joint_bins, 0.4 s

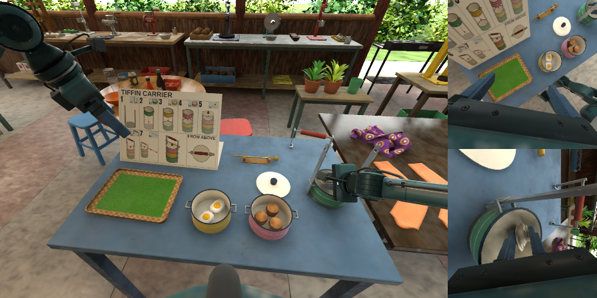R joints 78 62 -114 96 25 -33 -10, 559 -365 872, 69 -3 -72, 72 -1 70, 27. L joints 95 60 -75 98 100 -86 -10, 500 256 1152, 24 -31 -92, -77 -64 1, 109. Torso joints 452. Base. Head 0 40. Camera 113 1 1390, 77 0 -64, 0 -100 0

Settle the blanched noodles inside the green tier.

130 129 128 130 130 127 126 54 128 128 128 128 128 128 128 254 128 128 128 128 128 128
